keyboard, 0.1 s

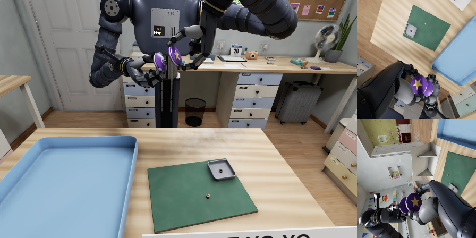R -53 152 557, 83 -50 -26, 8 56 -82, 48, tips 16 18 124, 23 82 128, 7 80 124, -10 43 56, -22 42 51. L 0 121 536, -83 50 26, -51 -86 2, 47, tips 13 -16 124, 24 -77 125, 7 -77 125, -10 -43 56, -22 -42 50. Base. Camera 504, 2 52 85, 100 -4 0

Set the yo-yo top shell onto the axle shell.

R> x15 L> a5 f3 w2 x15
